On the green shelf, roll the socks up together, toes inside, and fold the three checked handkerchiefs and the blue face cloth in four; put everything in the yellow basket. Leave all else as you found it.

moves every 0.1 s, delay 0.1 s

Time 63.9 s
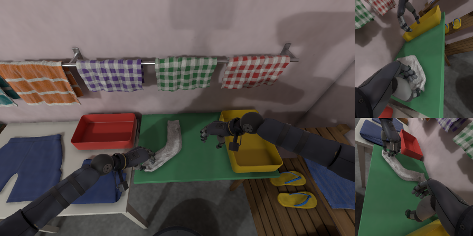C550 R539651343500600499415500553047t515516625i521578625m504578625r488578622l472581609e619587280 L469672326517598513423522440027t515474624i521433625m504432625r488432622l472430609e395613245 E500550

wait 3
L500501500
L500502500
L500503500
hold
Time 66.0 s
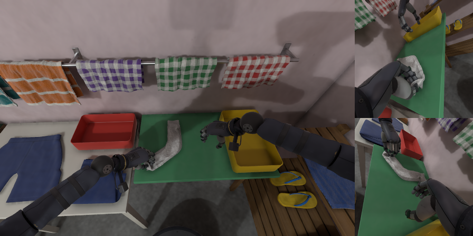C550 R539651343500600499415500553047t515516625i521578625m504578625r488578622l472581609e619587280 L469673327519597515423524440005t516459621i521441623m504437624r488439622l472437609e395613245 E500550

L501501501501500499500t501492497i500506499m500504499r500502500l500502500
L501502501502500498500t501495499i500506499r500503500l500503500
L501503501502500497500t501494499r500503500
L501504501502500497500t501495499m500502500r500503500l501503500
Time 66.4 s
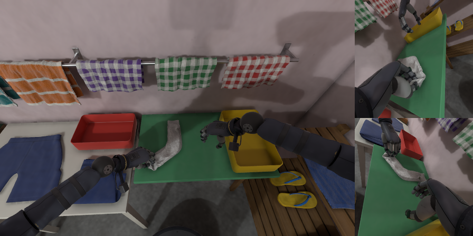C550 R539651343500600499415500553047t515516625i521578625m504578625r488578622l472581609e619587280 L470673327521596516424527441000t516456620i521442624m504441623r488442622l472440609e395614245 E500550

L501503501502500497500
L501503500502500497500t500497499r500502500l500502500
L501503500502500498500t501493498i500508498m500503500
L501503500501500498500l500501500
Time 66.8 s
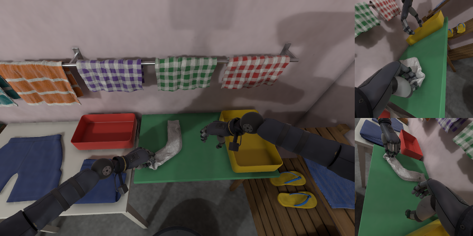C550 R539651343500600499415500553047t515516625i521578625m504578625r488578622l472581609e619587281 L471674328525595520425532442000t516456621i521442625m504442624r488444622l472442609e395613245 E500550

Lt502486494i499512496m500504499r500501500l500501500
L501503500500500499500m501505498r500502500l500502500
L501503501t502485493i499514495
L501503501500500500500
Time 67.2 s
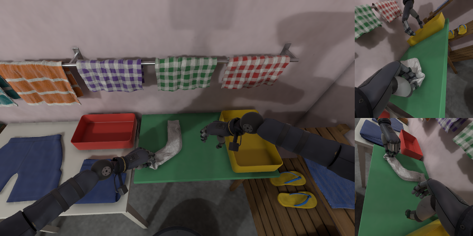C550 R539651343500600499415500553047t515516625i521578625m504578625r488578622l472581609e619587281 L471674328527594521426535442000t516455621i521441625m504444624r488446622l472444609e394613245 E500550

Lt503478489i499518493m500507498r500501500l500501500
L501503500t503476487i499519492m500508497
L501503500500500500500i499520492r500501500l500501500
Lt503475486m500508496r500502500l500501500
Li498521491l500501500
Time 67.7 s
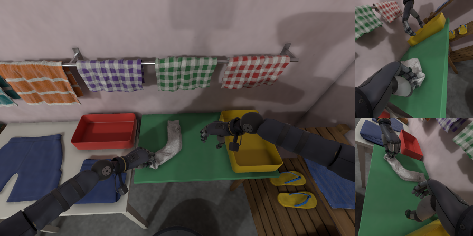C550 R539651343500600499415500553047t515516625i521578625m504578625r488578622l472581609e619587281 L471674329528594522426535442000t516454621i522442626m504445624r488447622l472445609e394613245 E500550

Lm501508497l500501500
L501502500
hold
hold
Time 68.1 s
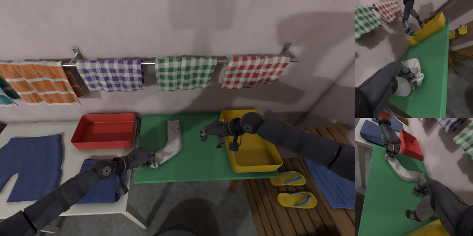C550 R539651343500600499415500553047t515516625i521578625m504578625r488578622l472581609e619587281 L471674329527594522426535442000t516454621i518441626m504445624r488449622l472447609e395613245 E500550

hold
L502501500498501502500
L502499500496501505500
L503497501494500507500
L503495502493500509500
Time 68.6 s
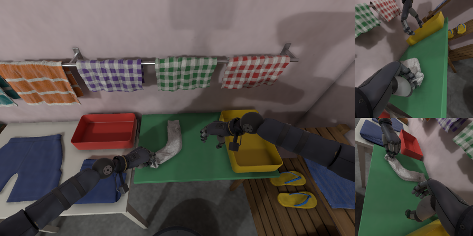C550 R539651343500600499415500553047t515516625i521578625m504578625r488578622l472581609e619587281 L471673328524595519425531442000t516454621i518441626m504445624r488449622l472447609e395614246 E500550

L503492503492500510500
L503492503492500510500
L503493503492500510500
L503494502492500510500
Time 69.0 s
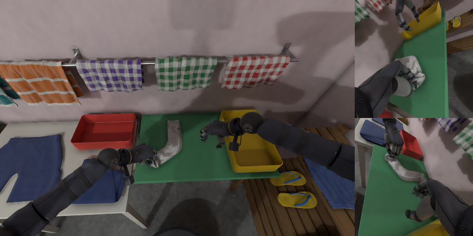C550 R539651343500600499415500553047t515516625i521578625m504578625r488578622l472581609e619587280 L472671329511599508422513439000t516454621i517441626m504445625r488449622l472447609e399615250 E500550

L503495503493500510500
L505495503493500510500
L505496503492500511500
L505497504492500510500
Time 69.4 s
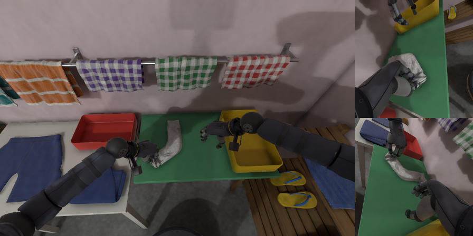C550 R539651343500600499415500553047t515516625i521578625m504578625r488578622l472581609e619587280 L473669330495600496421494439000t516454621i517441626m504445625r488449622l472447609e404616258 E500550

L504497504493500510500
L504497503493500510500
L505498503492500510500
L506498504492501510500
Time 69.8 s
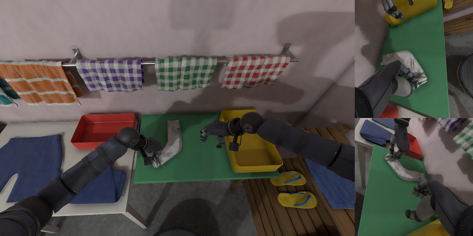C550 R539651343500600499415500553047t515516625i521578625m504578625r488578622l472581609e619587280 L474667331480597484424474440000t516454621i517441626m504445625r488449622l472447609e410616268 E500550

L506498504492500510500
L505499504493500510500
L505500504493500510500
L505501504492500510500
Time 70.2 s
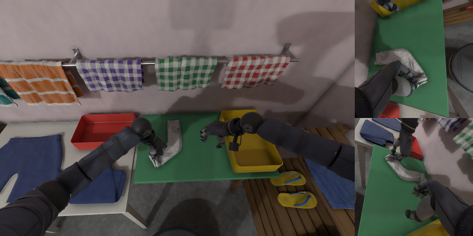C550 R539651343500600499415500553047t515516625i521578625m504578625r488578622l472581609e619587280 L476666332465590473429456445000t516454621i517441626m504445625r488449622l472447609e419615278 E500550

L506502504492500510500
L506503505493500510500
L506504505493500510500
L506504504492500510500
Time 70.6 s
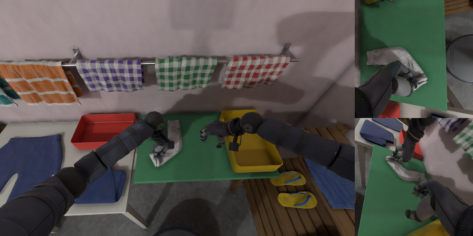C550 R539651343500600499415500553047t515516625i521578625m504578625r488578622l472581609e619587280 L478667334452579462437439451000t516454621i517441626m504445625r488449622l472447609e429612286 E500550

L506503504493500510500
L506503504493501509500
L505503504494501507500
L504502503496500506500
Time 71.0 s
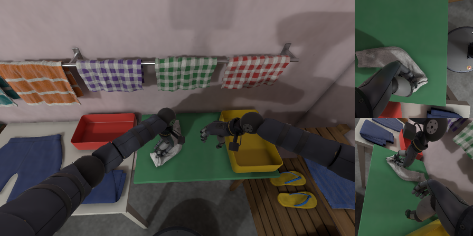C550 R539651343500600499415500553047t515516625i521578625m504578625r488578622l472581609e619587280 L480668335441566454447425460000t516454621i517441626m504445625r488449622l472447609e441609293 E500550

hold
L500500500
hold
hold
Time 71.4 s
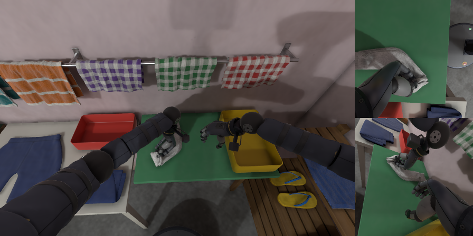C550 R539651343500600499415500553047t515516625i521578625m504578625r488578622l472581609e618587280 L481668336438561451451421463000t516454621i517441626m504445625r488449622l472447609e445607295 E500550

L502501502
L505501504
L506500504
L505501504
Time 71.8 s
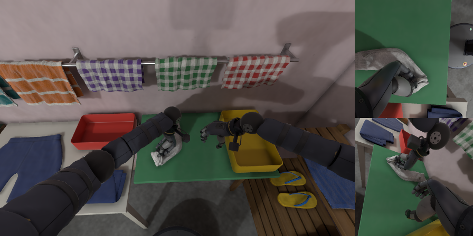C550 R539651343500600499415500553047t515516625i521578625m504578625r488578622l472581609e619587280 L482669337438562451451421462000t516454621i517441626m504445625r488449622l472447609e447606296 E500550

L505501504m500509496
L505501503
hold
L501500501l500501500
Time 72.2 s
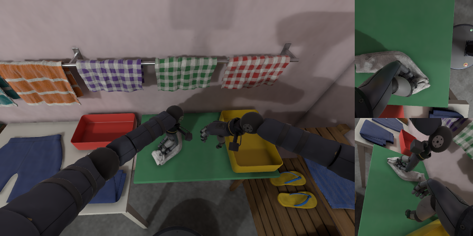C550 R539651343500600499415500553047t515516625i521578625m504578625r488578622l472581609e619587280 L484669338438561451451421463000t516454621i517441626m504445625r488449622l472447609e450605297 E500550

Li503522491
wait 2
Lt504475486
hold
Lt503481491i504518493m501506497
L500499499t502488495i504514495m501504498r500501500
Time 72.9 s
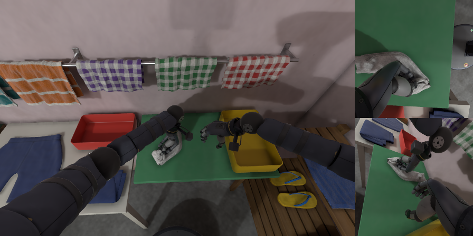C550 R539651343500600499415500553047t515516625i521578625m504578625r488578622l472581609e619587280 L484669339438562451451421462000t515454621i516441626m503445625r488449622l472448609e450605297 E500550

L499499499t501490496i502513495r499500500l500499500
L499498499t498499499i500508497m500499500r500497500l500496500
L499497499t497510502i500500499m500493501r500493500l501494500
L499498499t497514503i501498499m500492501r501492499l500493500
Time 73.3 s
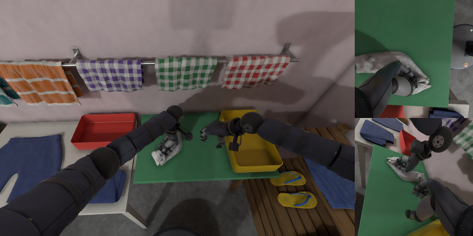C550 R539651343500600499415500553047t515516625i521578625m504578625r488578622l472581609e619587280 L484669338438562451451421462000t518454621i520441626m504447624r487449622l472446609e450605297 E500550

L498498499t498517503i500494500m500489501r500492499l500494500
L498498499t499510502m500494501r500492500l500493500
L500497500t500507500i500494500m500494500r500492501l500492500
L503496501501500499500t500503500m500497500l500493500
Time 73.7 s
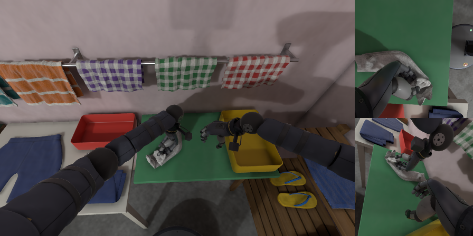C550 R539651343500600499415500553047t515516625i521578625m504578625r488578622l472581609e619587280 L484668338438562451451421462019t515470624i521437625m504436625r488439621l473438609e449605297 E500550

L506495504502500497500t500504500i500495500m500496500r500494500l500493500
L507495506503500496500
L506493505505500495500t500503500i500497500m500497500r500497500l500496500
L503491502507500492500l500498500
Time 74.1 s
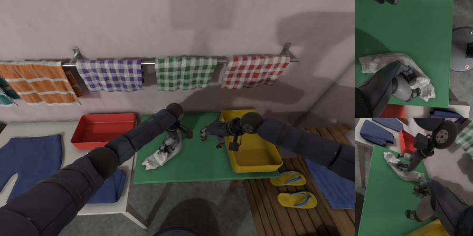C550 R539651343500600499415500553047t515516625i521578625m504578625r488578622l472581609e619587280 L486666340440565453448424460028t515474624i521432625m504432625r488431621l473429609e449605297 E500550

L500490500508500489500t500502500i500498500m500498500r500498500l500498500
L498489498509500488500t500502500
L497489498509500488500t500502500i500498500m500498500r500498500l500498500
L497489498509500488500l500499500
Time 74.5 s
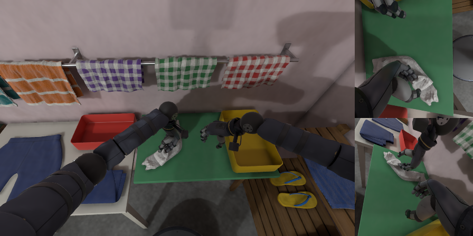C550 R539651343500600499415500553047t515516625i521578625m504578625r488578622l472581609e619587280 L487662340451579462438438452032t515477624i521429625m504429625r488429622l473427609e439609293 E500550

L498490498508500489500r500499500l500499500
L499492499506500491500t500501500
L499495499503500495500
L500499499501500498500
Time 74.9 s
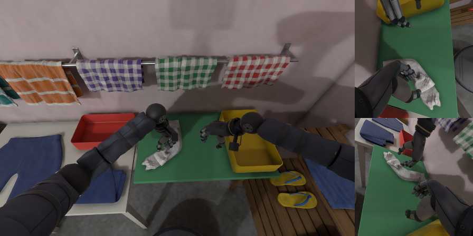C550 R539651343500600499415500553047t515516625i521578625m504578625r488578622l472581609e619587280 L487658340465590473429456445035t515478624i521428625m504428625r488428622l473426609e429612287 E500550

hold
hold
hold
L496500497502500498500t500499500i500501500r500501500l500501500
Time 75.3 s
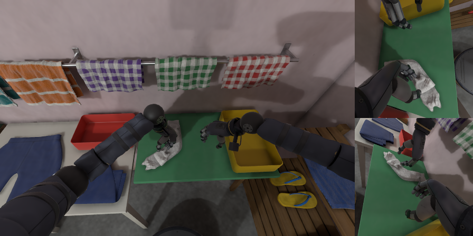C550 R539651343500600499415500553047t515516625i521578625m504578625r488578622l472581609e619587280 L487658340467591474428458445035t515478624i521428625m504428625r488427622l473425609e428612286 E500550

L492501494504500495500t500498500i500502500m500502500r500502500l500502500
L487503491506500492500t501495499m500501500
L484504488507501490500t500497500i500502500m500503500r500503500l500503500
L483504487508501489500t501496500m500501500r500502500l500502500
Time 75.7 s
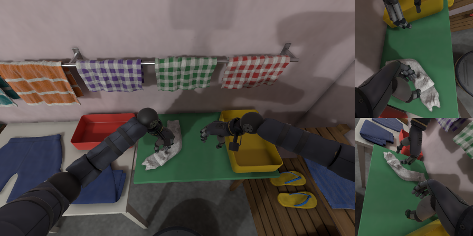C550 R539651343500600499415500553047t515516625i521578625m504578625r488578622l472581609e619587280 L484659338473594479426466442032t515476624i521430625m504429625r488429622l473427609e422614280 E500550

L483504487508501488500t501490498i500505499m500503499r500503500l500503500
L484505487508501488500t500499500i500501500m500501500
L484506488508500489500t500493498i500504499m500503499r500502500l500502500
L485507488508500489500t499504502i500500501m500502501
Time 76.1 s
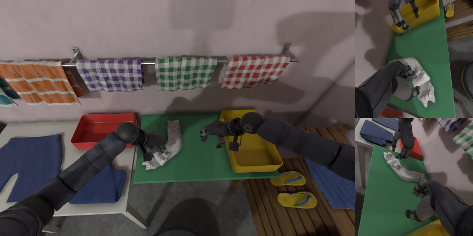C550 R539651343500600499415500553047t515516625i521578625m504578625r488578622l472581609e619587280 L477661333490599492421487441022t516469623i521433625m504432625r488432622l473430609e409616266 E500550

L486509489508501489500t500498500i500501500m500501500
L487511491508501489500t500504502i500500501m500501501
L488513492507500490500t500502500
L491513493506500492500
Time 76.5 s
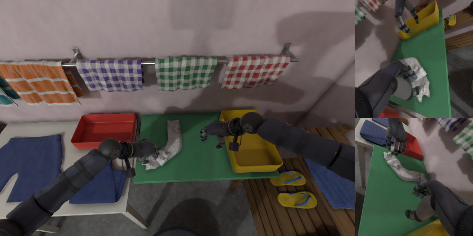C550 R539651343500600499415500553047t515516625i521578625m504578625r488578622l472581609e619587281 L472664329507600505420508441021t515470624i521434625m504433625r488433621l473431609e399615252 E500550

L494512496504500495500
L496511498502499497500t500501500
L498509499
L499507499
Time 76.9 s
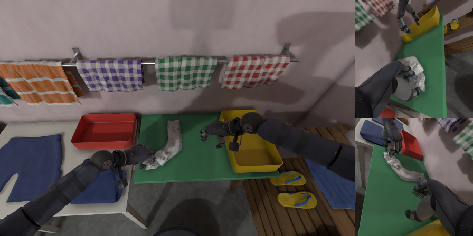C550 R539651343500600499415500553047t515516625i521578625m504578625r488578622l472581609e619587280 L469670327516598512421519442023t515472624i521434626m504434626r488433621l473431609e396614246 E500550

L500505500
hold
hold
hold
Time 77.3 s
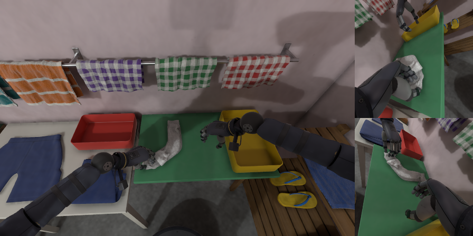C550 R539651343500600499415500553047t515516625i521578625m504578625r488578622l472581609e619587280 L469672327516598512421519441024t515473624i521434626m504434626r488433621l473431609e396614245 E500550

L501500499
L501501500
L500502500
L500502500
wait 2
